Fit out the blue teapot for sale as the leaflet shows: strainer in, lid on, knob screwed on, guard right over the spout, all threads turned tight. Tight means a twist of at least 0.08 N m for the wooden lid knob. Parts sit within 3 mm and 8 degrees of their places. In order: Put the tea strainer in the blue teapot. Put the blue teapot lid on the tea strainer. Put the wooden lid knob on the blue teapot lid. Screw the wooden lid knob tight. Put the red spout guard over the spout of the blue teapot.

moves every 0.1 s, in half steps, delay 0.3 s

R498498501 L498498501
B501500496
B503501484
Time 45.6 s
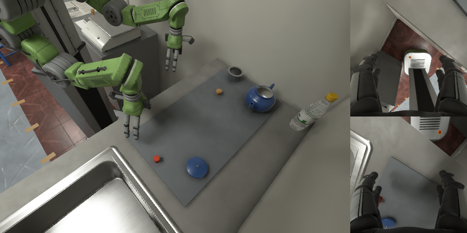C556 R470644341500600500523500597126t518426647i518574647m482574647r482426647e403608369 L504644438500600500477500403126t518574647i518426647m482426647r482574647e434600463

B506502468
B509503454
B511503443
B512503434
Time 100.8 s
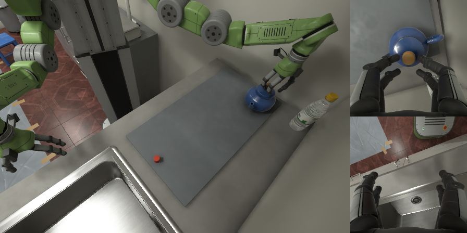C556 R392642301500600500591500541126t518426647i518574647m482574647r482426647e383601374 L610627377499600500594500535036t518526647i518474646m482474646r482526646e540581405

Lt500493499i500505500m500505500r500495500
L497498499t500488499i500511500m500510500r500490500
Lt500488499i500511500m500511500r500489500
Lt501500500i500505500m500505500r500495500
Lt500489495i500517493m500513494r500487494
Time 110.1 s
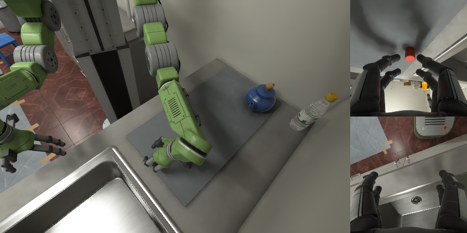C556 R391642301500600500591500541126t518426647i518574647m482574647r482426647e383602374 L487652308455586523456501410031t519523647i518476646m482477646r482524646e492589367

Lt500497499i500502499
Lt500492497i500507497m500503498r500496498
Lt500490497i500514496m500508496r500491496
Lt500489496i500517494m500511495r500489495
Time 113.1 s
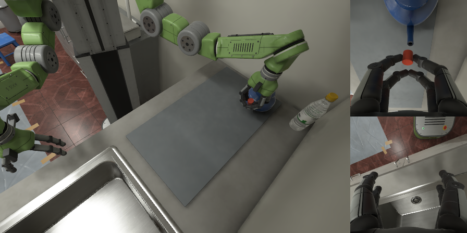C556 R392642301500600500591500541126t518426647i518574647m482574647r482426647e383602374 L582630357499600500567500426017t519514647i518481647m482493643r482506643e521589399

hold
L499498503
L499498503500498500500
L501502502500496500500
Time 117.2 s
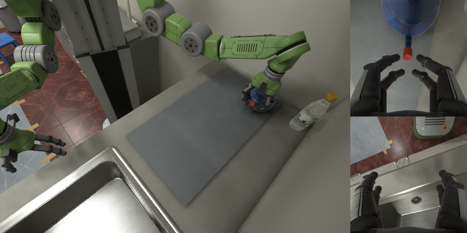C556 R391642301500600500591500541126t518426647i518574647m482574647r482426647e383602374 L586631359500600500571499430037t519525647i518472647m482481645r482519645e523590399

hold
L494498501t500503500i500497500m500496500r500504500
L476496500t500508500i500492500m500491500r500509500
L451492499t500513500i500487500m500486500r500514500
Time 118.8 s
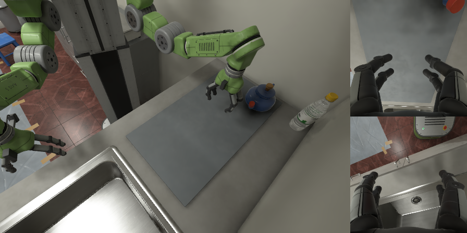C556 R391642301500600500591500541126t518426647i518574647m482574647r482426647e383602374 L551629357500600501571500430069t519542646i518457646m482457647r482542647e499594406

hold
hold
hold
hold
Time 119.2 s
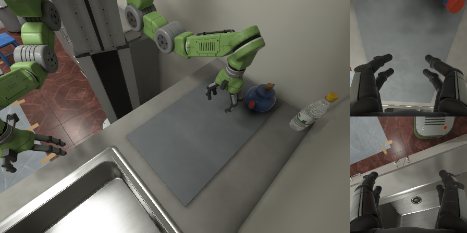C556 R391642301500600500591500541126t518426647i518574647m482574647r482426647e383602374 L551629357500600501571500430069t519542646i518457646m482457647r482542647e499594406

hold
hold
hold
hold
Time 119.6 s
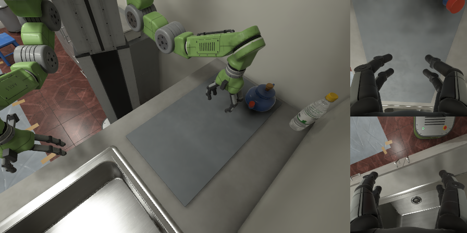C556 R391642301500600500591500541126t518426647i518574647m482574647r482426647e383602374 L551629357500600501571500430069t519542646i518457646m482457647r482542647e499594406

hold
hold
hold
hold
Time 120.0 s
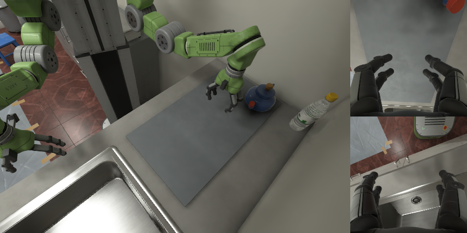C556 R391642301500600500591500541126t518426647i518574647m482574647r482426647e383602374 L551629357500600501571500430069t519542646i518457646m482457647r482542647e499594406

done
